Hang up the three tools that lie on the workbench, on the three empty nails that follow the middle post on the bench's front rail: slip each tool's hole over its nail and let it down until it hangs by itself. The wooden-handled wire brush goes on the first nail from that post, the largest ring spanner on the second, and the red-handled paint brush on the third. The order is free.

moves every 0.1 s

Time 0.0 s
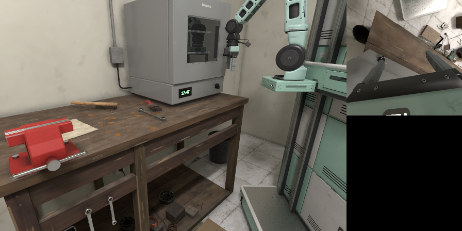C519 R586528539500600500496500400110e634414495

R501499499500500500460
R497502498500498500460
R491505495500494499460
R479510489501486497500
R469514481501479495460
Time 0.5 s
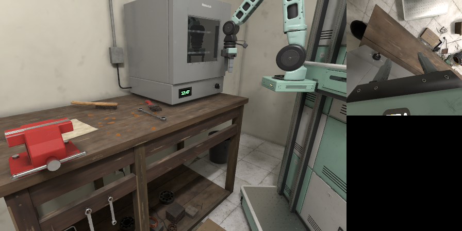C519 R581531536503600501508501400059e630414497

R461515472502471494464
R457512464503466494500
R456506457504462495500
R458501453504461495500
R459495451505461496500
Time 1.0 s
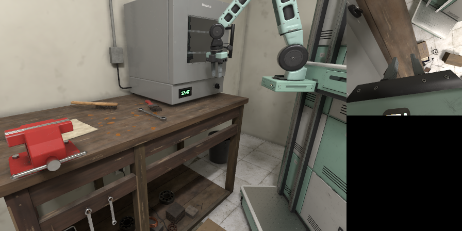C519 R560535516510599511564502423034e616417498

R459491451505462497500
R458487451505462497500
R457485453505463498500
R453484455505463499500
R450484458504464499500
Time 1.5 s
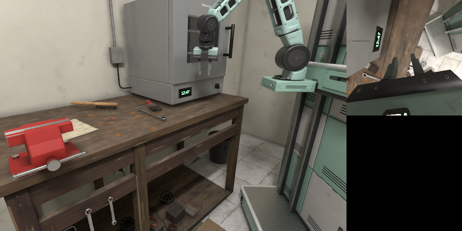C519 R538529493502597524597504478034e606420491

R446484463503466499500
R443485467503467499500
R440486474503469500500
R438487480502471500500
R435489488501474500500
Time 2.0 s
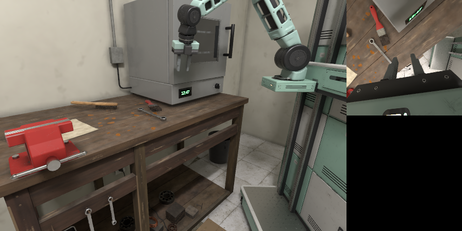C519 R509522478490596526595501532034e590429489

R435492494500477500500
R433494500500479500500
R434496505500481499500
R437498509499484499500
R442499511499487500500
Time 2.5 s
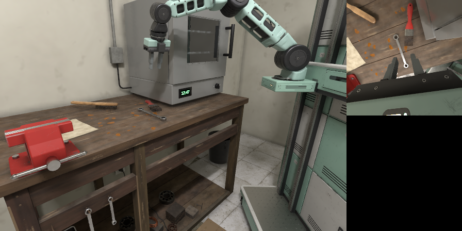C519 R476520479484596521579499561034e569448490

R454499510499490500500
R467499507500493500500
R482499504500496501500
R493499502
hold
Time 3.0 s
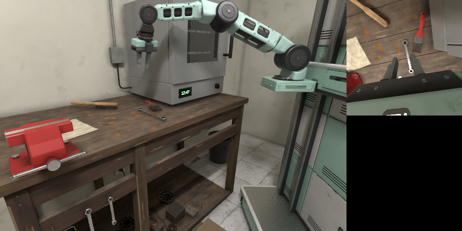C519 R464520482482597519574500568034e558465487

hold
R501498499500500500500
hold
R501499499
R501503500e500505502
R501508500e500510502
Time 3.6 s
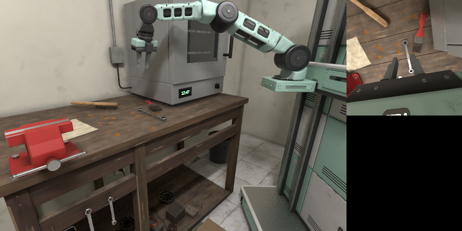C519 R464520482482597519574500568034e558465487

R501515500e500517501
R501520499e500521500
R501526500e500523501
R501527500e500523501
R501524500e500522501
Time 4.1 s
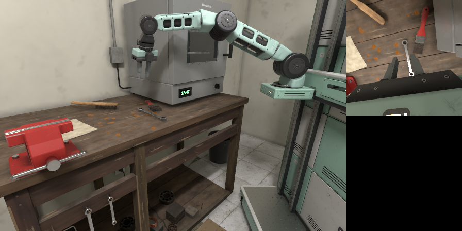C519 R464532482483597519574500568034e558475488

R501520499e500522500
R501520499e500522500
R501519500e500522499
R501520500e500522500
R501519500e500522500
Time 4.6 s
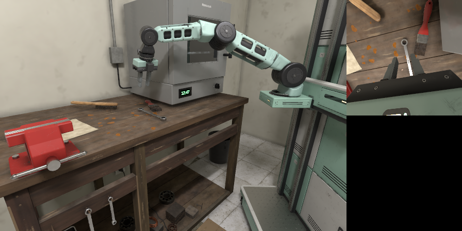C519 R464542482482597519574500568034e558486488

R501520499e500522500
R501521499e500522500
R501521499e500522500
R501520500e500522500
R501519500e500522500
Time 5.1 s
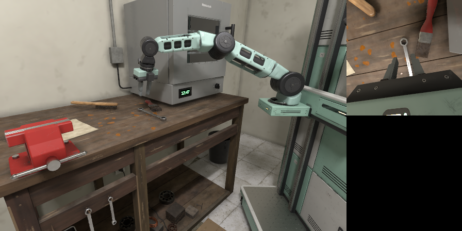C519 R464553482483597519574500568034e558496488

R501520500e500522500
R501520500e500522500
R501519500e500522499
R501514499e500522498
R501508499e500516499
